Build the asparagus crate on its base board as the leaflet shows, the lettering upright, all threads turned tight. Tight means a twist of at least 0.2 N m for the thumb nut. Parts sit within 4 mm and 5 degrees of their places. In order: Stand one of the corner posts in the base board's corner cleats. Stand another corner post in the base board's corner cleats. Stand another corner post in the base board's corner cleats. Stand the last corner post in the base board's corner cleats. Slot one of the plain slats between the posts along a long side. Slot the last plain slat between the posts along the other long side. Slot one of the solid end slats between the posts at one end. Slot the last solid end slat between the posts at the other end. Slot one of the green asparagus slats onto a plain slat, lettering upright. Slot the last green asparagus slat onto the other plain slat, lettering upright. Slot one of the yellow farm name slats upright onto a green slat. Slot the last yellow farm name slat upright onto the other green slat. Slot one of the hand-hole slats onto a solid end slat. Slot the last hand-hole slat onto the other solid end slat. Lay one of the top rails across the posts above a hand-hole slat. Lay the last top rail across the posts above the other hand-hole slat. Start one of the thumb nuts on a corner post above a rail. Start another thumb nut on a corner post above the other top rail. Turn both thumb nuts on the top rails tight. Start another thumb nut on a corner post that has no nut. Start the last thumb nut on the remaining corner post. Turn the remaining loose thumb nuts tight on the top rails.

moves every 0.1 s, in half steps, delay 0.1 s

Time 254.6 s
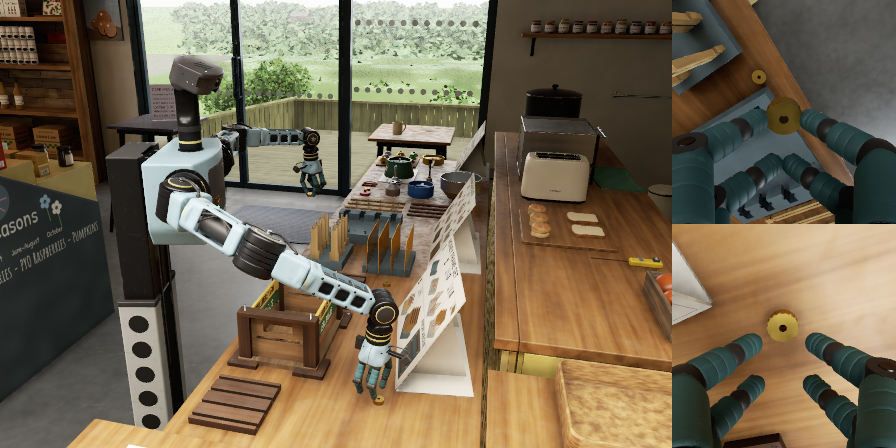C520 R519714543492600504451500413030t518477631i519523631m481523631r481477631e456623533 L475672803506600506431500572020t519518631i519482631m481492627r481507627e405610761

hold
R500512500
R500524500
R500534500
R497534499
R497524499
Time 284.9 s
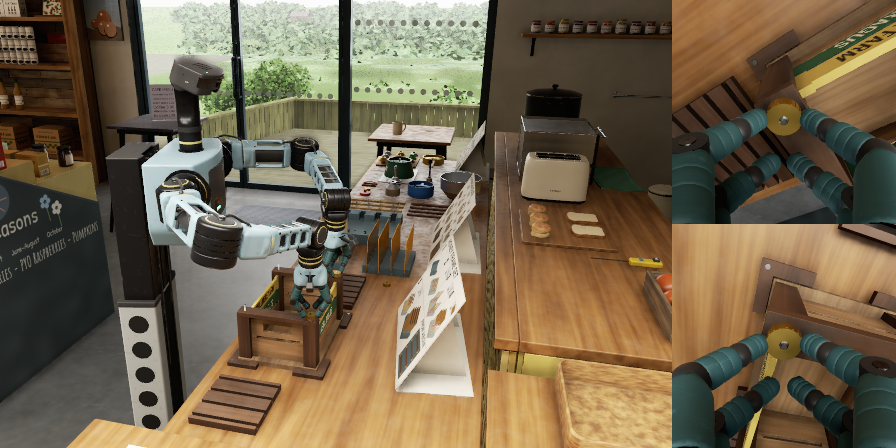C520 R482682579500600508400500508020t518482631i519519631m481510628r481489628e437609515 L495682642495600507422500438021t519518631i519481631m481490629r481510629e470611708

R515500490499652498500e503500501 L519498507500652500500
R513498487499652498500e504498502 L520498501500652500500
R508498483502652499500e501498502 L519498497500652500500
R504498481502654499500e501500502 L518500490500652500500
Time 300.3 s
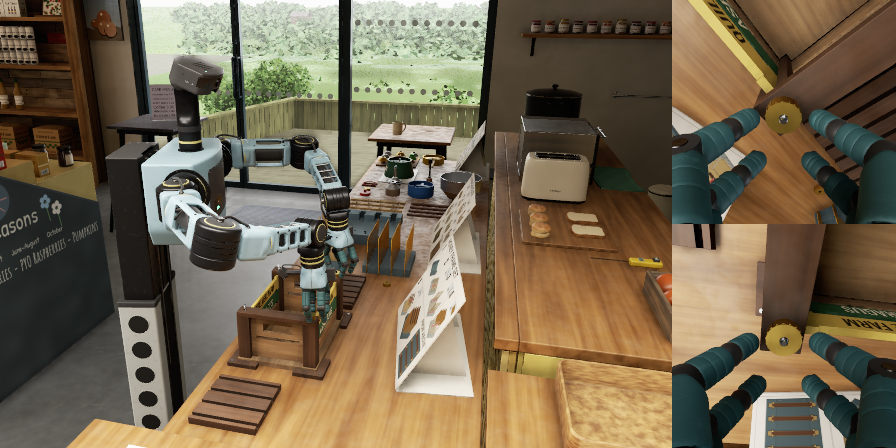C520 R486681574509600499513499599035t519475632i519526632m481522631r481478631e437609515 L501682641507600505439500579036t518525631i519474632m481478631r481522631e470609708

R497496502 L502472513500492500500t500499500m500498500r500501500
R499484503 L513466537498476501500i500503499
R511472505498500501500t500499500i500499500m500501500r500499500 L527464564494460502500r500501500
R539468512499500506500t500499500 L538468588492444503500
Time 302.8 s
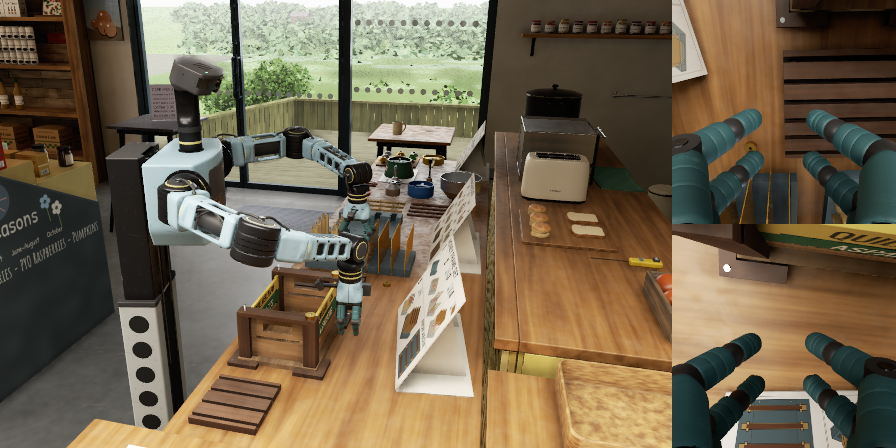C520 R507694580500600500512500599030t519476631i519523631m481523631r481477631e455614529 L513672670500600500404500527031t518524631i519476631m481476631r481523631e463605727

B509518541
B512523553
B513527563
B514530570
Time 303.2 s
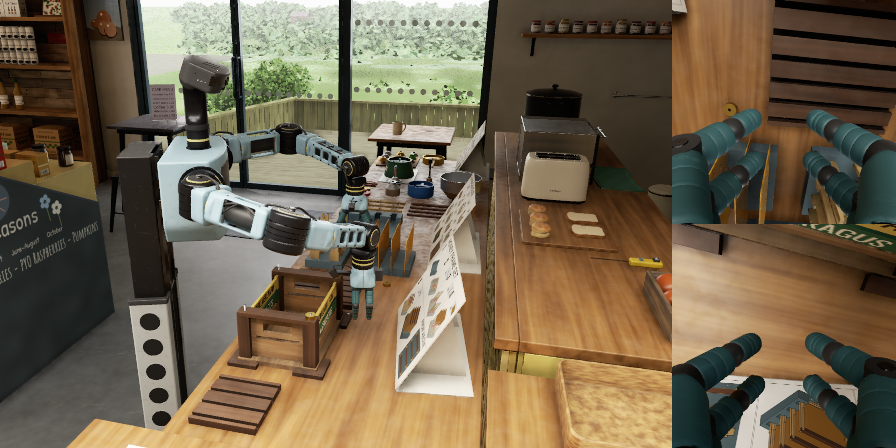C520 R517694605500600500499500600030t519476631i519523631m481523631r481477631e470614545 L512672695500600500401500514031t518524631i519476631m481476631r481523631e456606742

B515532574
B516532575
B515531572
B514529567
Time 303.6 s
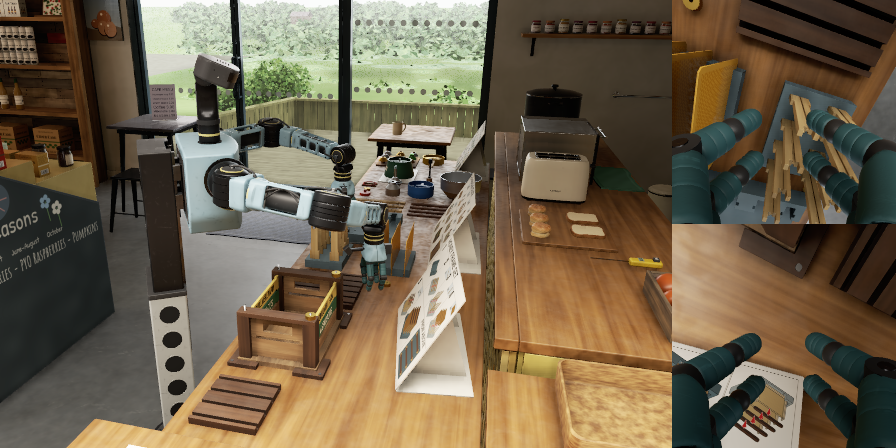C520 R526694649500600500477500597030t519476631i519523631m481523631r481477631e493614578 L501672735500600500400500492031t518524631i519476631m481476631r481523631e437605768

B512526559
B510521548
B508515536
B505509522
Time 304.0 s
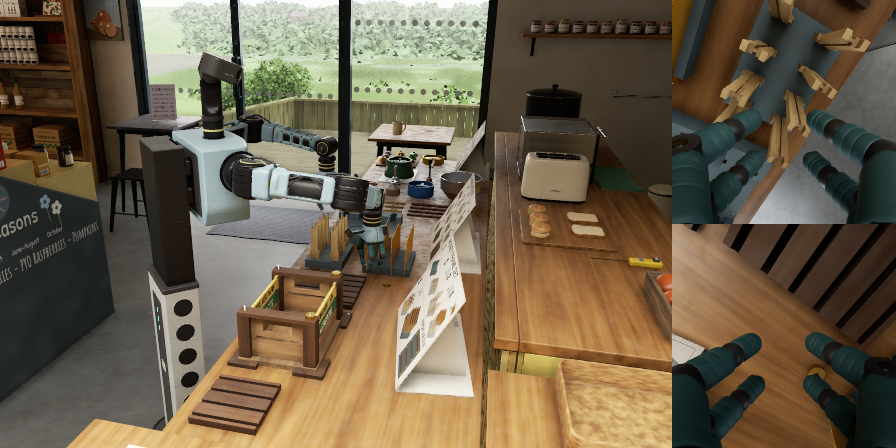C520 R526694682500600499462501592030t519476631i519523631m481523631r481477631e506614609 L487672763500600499403500476031t518524631i519476631m481476631r481523631e417605786

hold
hold
hold
hold
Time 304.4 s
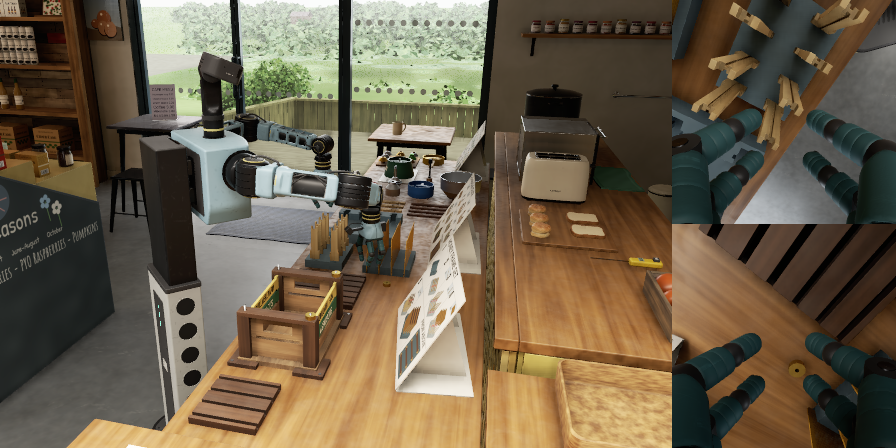C520 R526694686500600500459500591030t519476631i519523631m481523631r481477631e508614616 L485672767500600500404500473031t518524631i519476631m481476631r481523631e412605789

hold
R501502504500484500500
R503506505500464500500
R507510507499436503500
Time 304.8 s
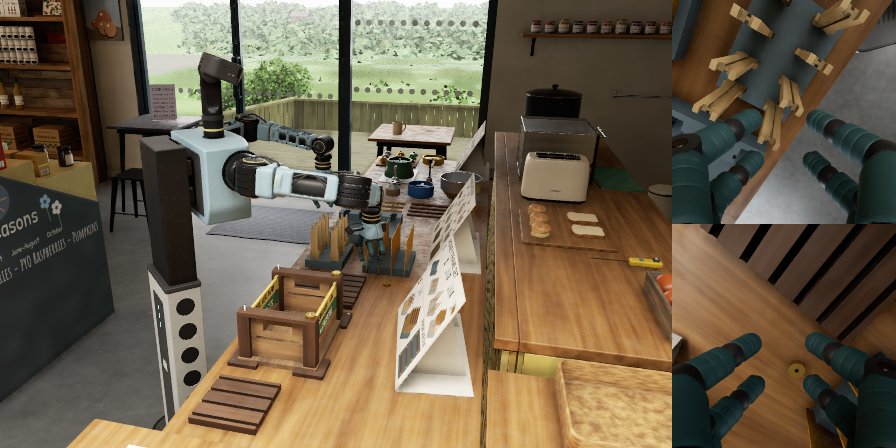C520 R526694687500600500456500590030t519476631i519523631m481523631r481477631e508614616 L485672767500600500404500473031t518524631i519476631m481476631r481523631e412605789

R510516510499412503500
R510518515499394503500
R511522517502384503500
R514522517502378503500
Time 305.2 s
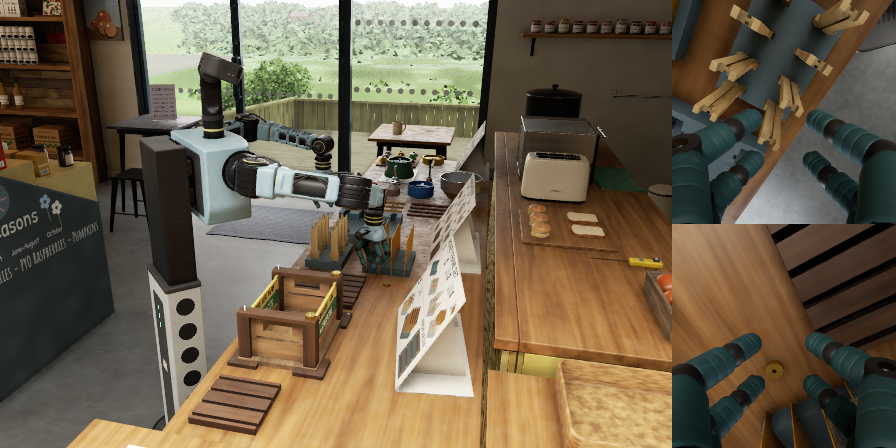C520 R528697688498600499419499558030t519476631i519523631m481523631r481477631e508616619 L485672767500600500404500473031t518524631i519476631m481476631r481523631e412605789

R514522517502378503500
R513522515502376503500
R513524515505376504500e501512538
R516524516505376504500
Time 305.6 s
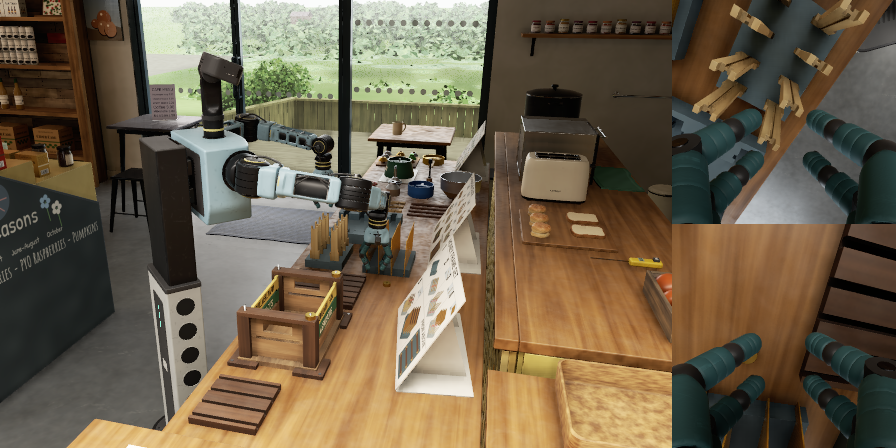C520 R530701691496600498400496493030t519476631i519523631m481523631r481477631e508618624 L485672767500600500404500473031t518524631i519476631m481476631r481523631e412605789

R514524517505376504500
R514524517505376504500
R513526515506376506500
R513526515508378504500
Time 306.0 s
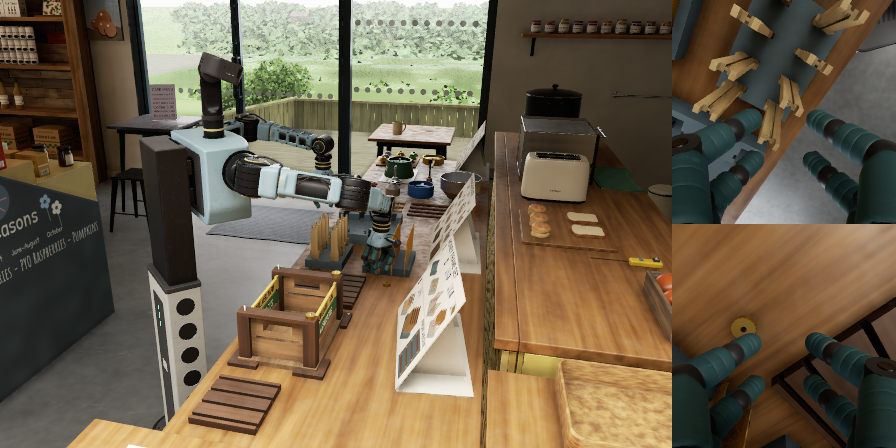C520 R533705694494600498428494430030t519476631i519523631m481523631r481477631e508620629 L485672767500600500404500473031t518524631i519476631m481476631r481523631e412605789

R515526514508378504500
R513528515509380503500
R513528515508388504500
R511528512507408503500
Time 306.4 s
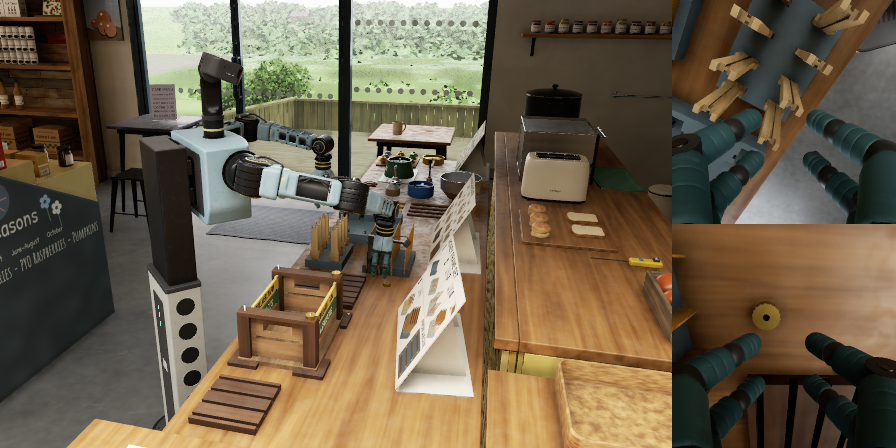C520 R535710697492600498489497401030t519476631i519523631m481523631r481477631e507624635 L485672767500600500404500473031t518524631i519476631m481476631r481523631e412605789

R507524510507432503500
R502518503506460501500
R500508500503480501500
hold
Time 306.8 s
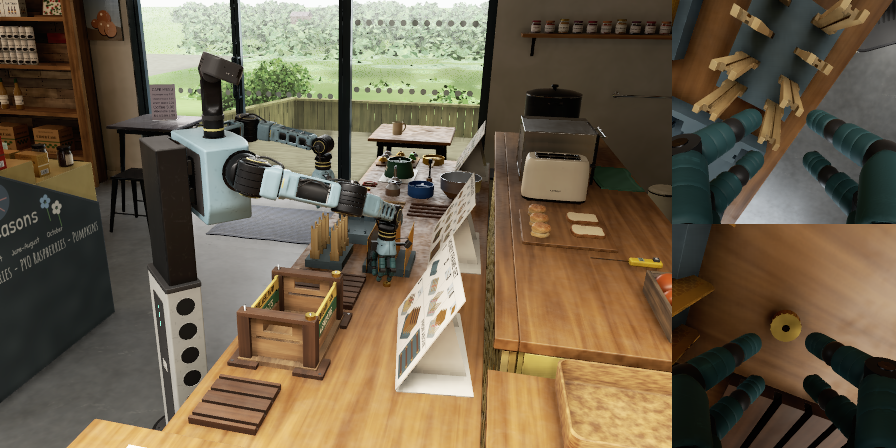C520 R537714698491600498525500403030t519476631i519523631m481523631r481477631e506627639 L485672767500600500404500473031t518524631i519476631m481476631r481523631e412605789

hold
hold
hold
R498512497
R498524494499498498500
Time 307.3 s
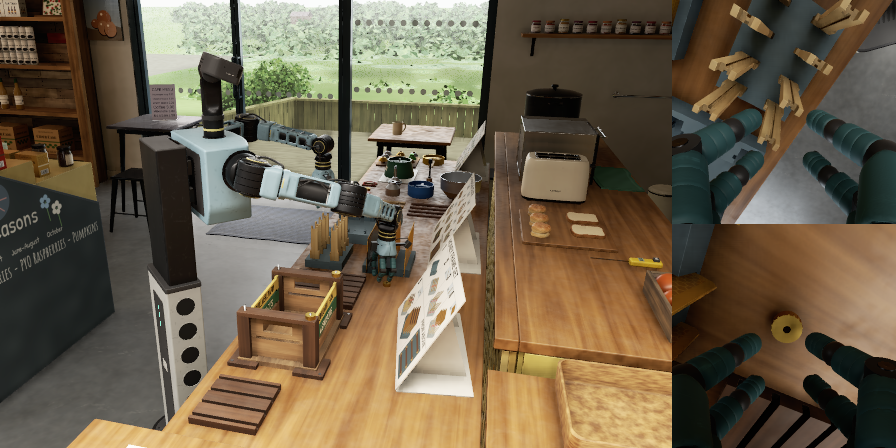C520 R537714698491600498527500404030t519476631i519523631m481523631r481477631e506627640 L485672767500600500404500473031t518524631i519476631m481476631r481523631e412605789

R498532494
R498532497
R498522497
hold
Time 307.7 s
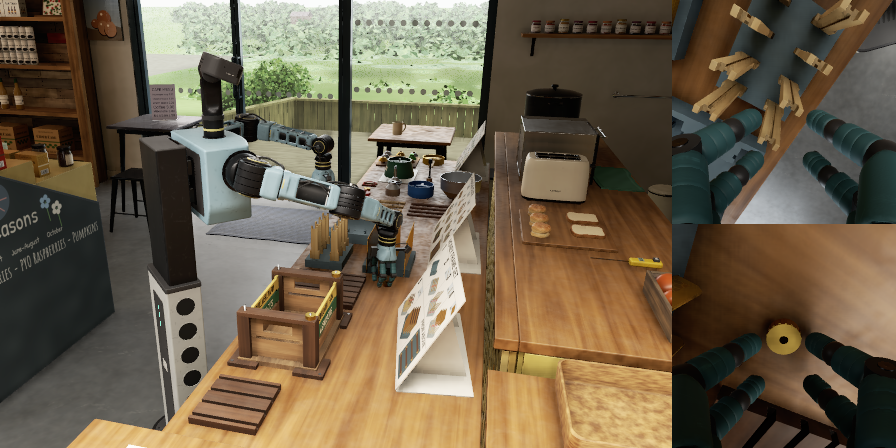C520 R537719698492600497528499404030t519476631i519523631m481523631r481477631e505630641 L485672767500600500404500473031t518524631i519476631m481476631r481523631e412605789

hold
Rt500505500i500494500m500494500r500505500
hold
Rt500505500i500494500r500505500
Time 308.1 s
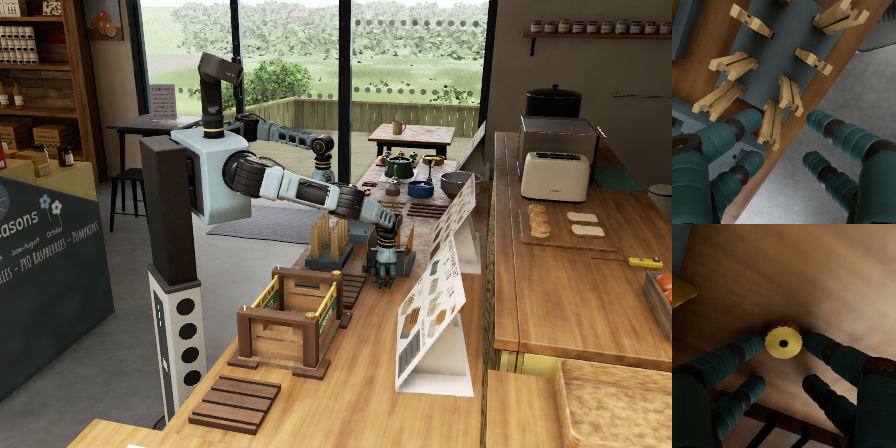C520 R537720698492600497528499404026t519478631i519521631m481521631r481478631e504630642 L485672767500600500404500473031t518524631i519476631m481476631r481523631e412605789

Rt500501499i500497499m500497499r500502499
Rt500504498i500492497m500494497r500506498
Rt500507497i500487495m500490496r500510496
Rt500508498i500487495m500489496r500511496
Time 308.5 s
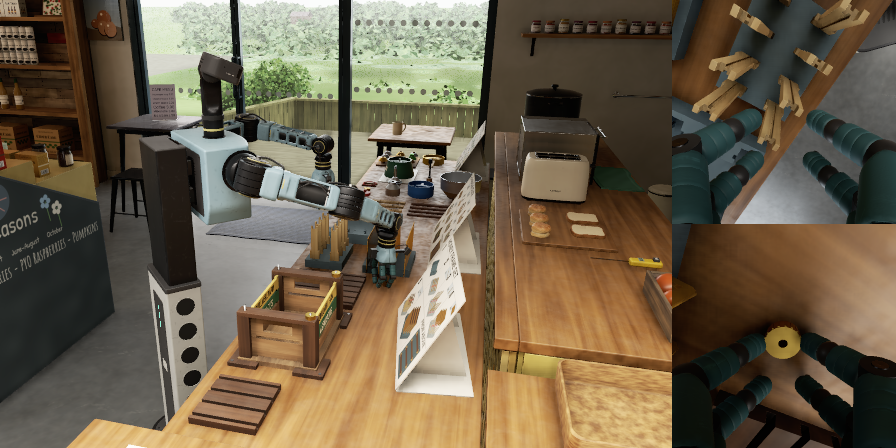C520 R537720698492600497528499404021t519480630i519518631m481515630r481484630e504630642 L485672767500600500404500473031t518524631i519476631m481476631r481523631e412605789

Rt500508498
Rt500508498i500487496
hold
hold
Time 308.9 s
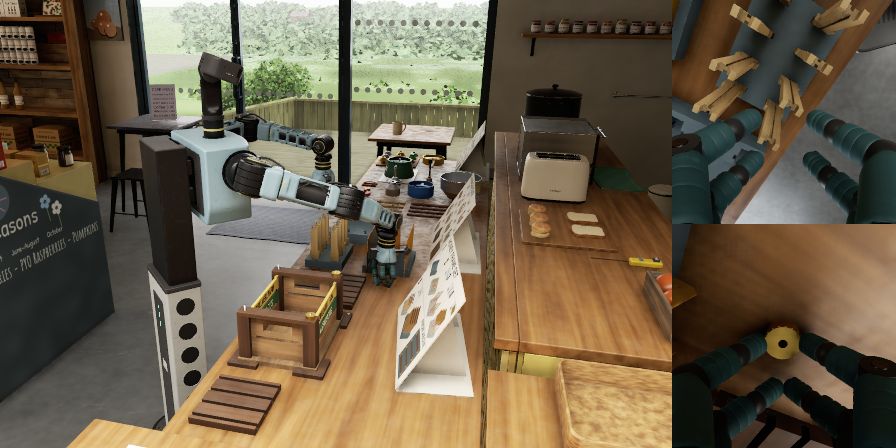C520 R537720698492600497528499404020t519481630i519518631m481507627r481492627e504630642 L485672767500600500404500473031t518524631i519476631m481476631r481523631e412605789

R499480498
R497460495
R489430483
R480406467
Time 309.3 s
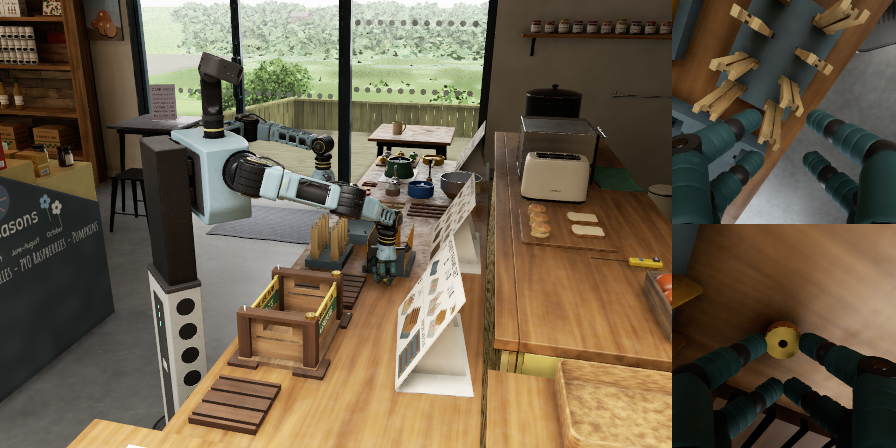C520 R537717697492600497528499404020t519481630i519518631m481507627r481492627e505629640 L485672767500600500404500473031t518524631i519476631m481476631r481523631e412605789

R470392448
R463388431e514430399
R455392419
R451396413499500503500
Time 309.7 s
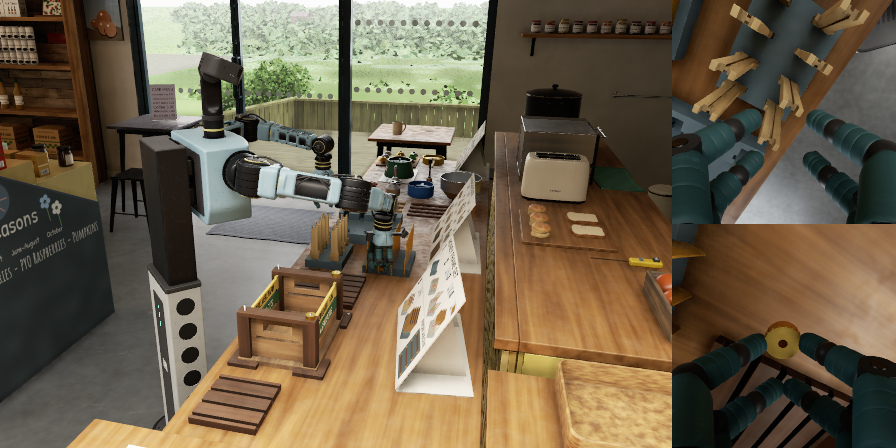C520 R532700689493600498528500404020t519481630i519518631m481507627r481492627e508619627 L485672767500600500404500473031t518524631i519476631m481476631r481523631e412605789

R448400409
R447402408
R448406409
R452412414
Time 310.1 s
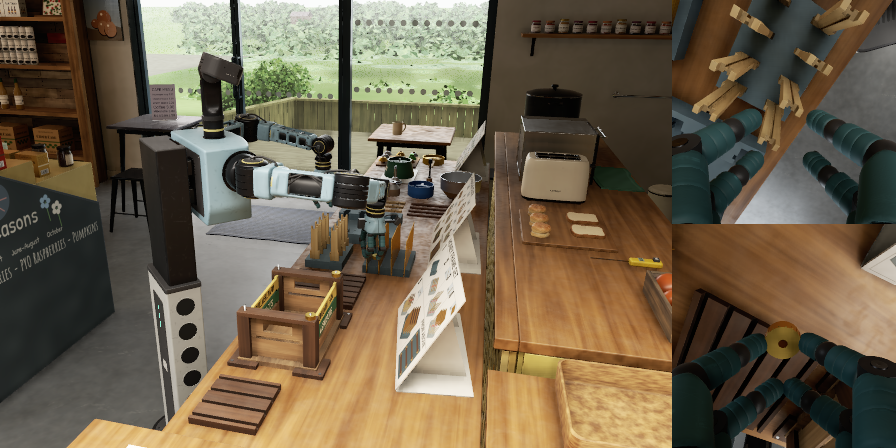C520 R525684675493600498528500404020t519481630i519518631m481507627r481492627e506611608 L485672767500600500404500473031t518524631i519476631m481476631r481523631e412606789

R460428430
R470448448
R481470469
R490484485
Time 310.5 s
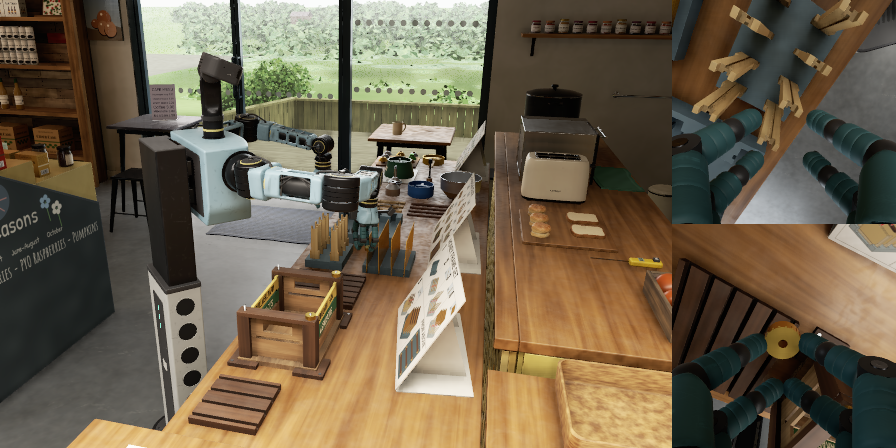C520 R518673664493600498528500404020t519481630i519518631m481507627r481492627e500607594 L485672766500600500404500473031t518524631i519476631m481476631r481523631e412606789

hold
hold
hold
hold
B498501494
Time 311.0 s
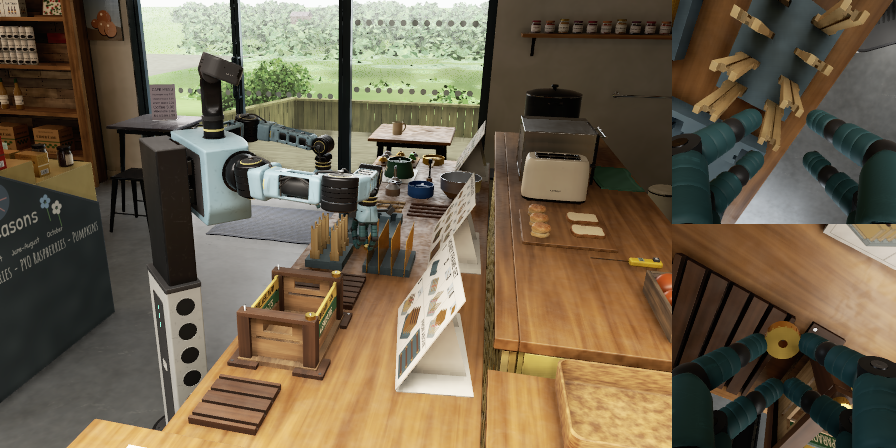C520 R518672663492600497528500404020t519481630i519518631m481507627r481492627e499607592 L485672767500600500404500473031t518524631i519476631m481476631r481523631e413606789

B495502484
B491504472
B487506461
B484508451
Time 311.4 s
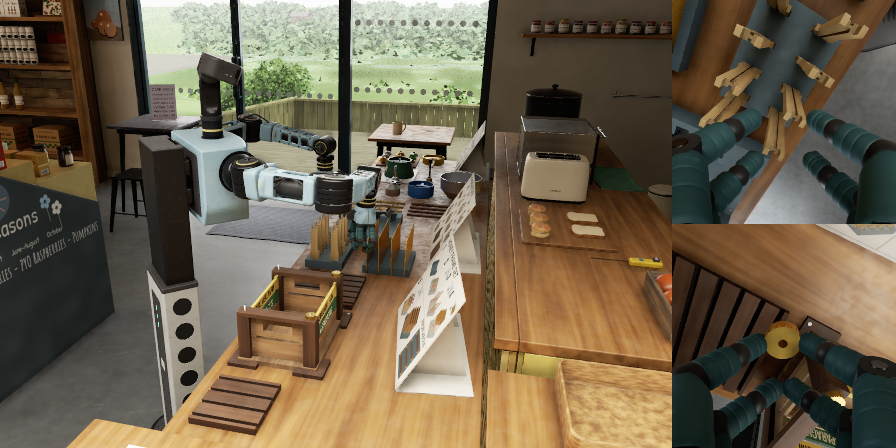C520 R516672658491600498524500403020t519481630i519518631m481507627r481492627e493607587 L488672762500600500402500478031t518524631i519476631m481476631r481523631e416606788

B481509442
B479510435
B478512429
B476513424
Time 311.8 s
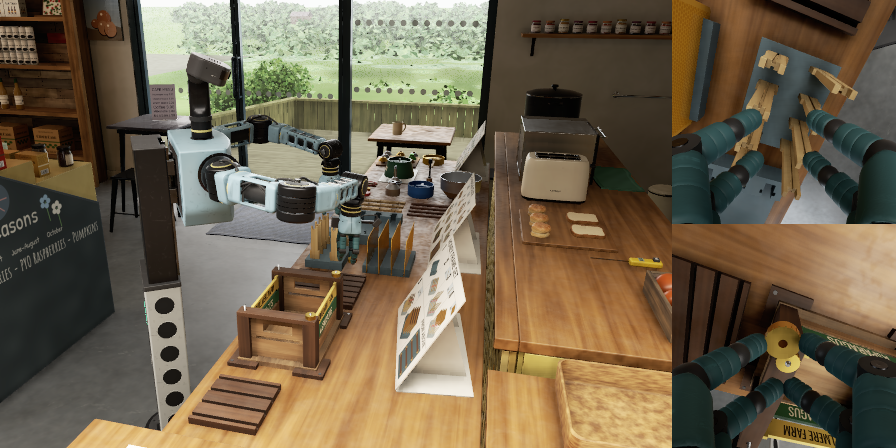C520 R503672637491600499507500400020t519481630i519518631m481507627r481492627e469607571 L493672745500600500400500494031t518524631i519476631m481476631r481523631e426606782

B475513421
B475513421
B476513422
B476512425
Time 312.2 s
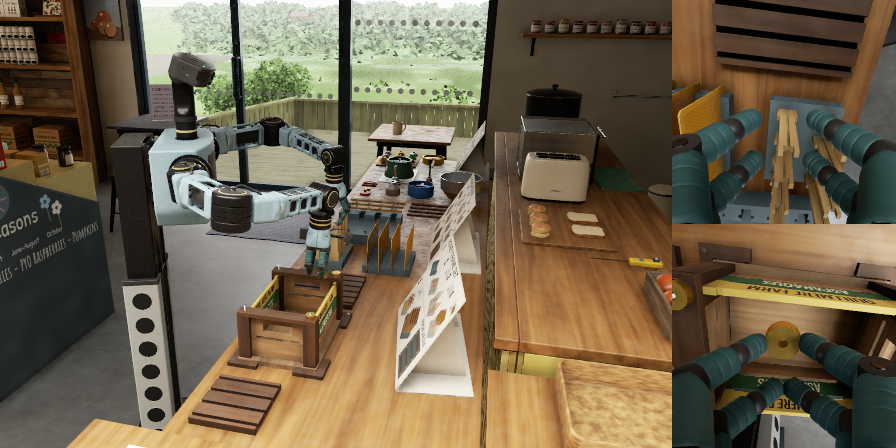C520 R480672613491600501484500401020t519481630i519518631m481507627r481492627e433607557 L495672720500600500402500517031t518524631i519476631m481476631r481523631e440606772

B477511430
B479510436
B482509443
B485508452
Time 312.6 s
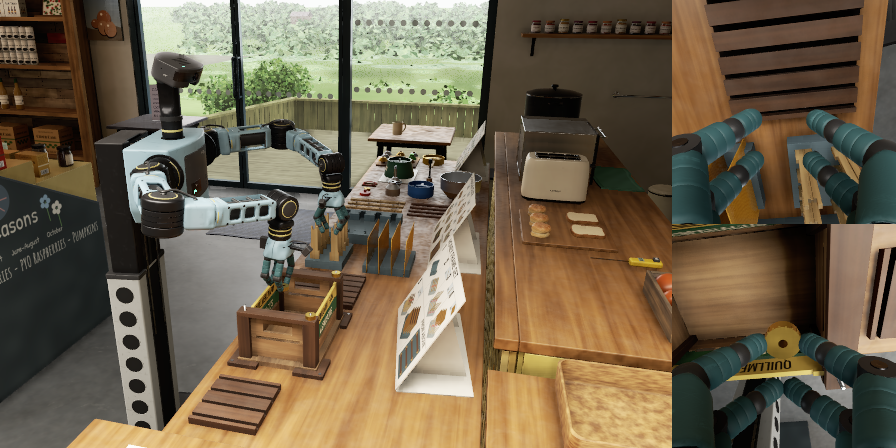C520 R455672595492600503464500407020t519481630i519518631m481507627r481492627e397607551 L493672697500600500407500538031t518524631i519476631m481476631r481523631e449606760

B488506463
B492504474
B496502485
hold
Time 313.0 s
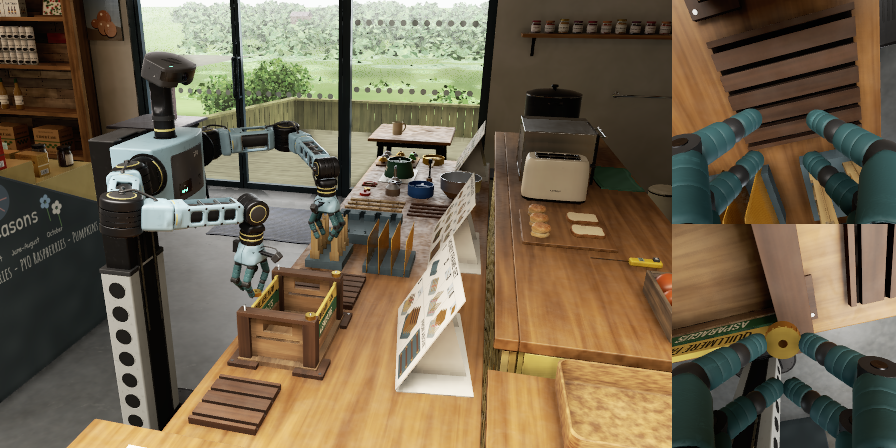C520 R440671589492600504453500412020t519481630i519518631m481507627r481492627e378607551 L489672685500600500412500548031t518524631i519476631m481476631r481523631e453606752

hold
hold
hold
hold
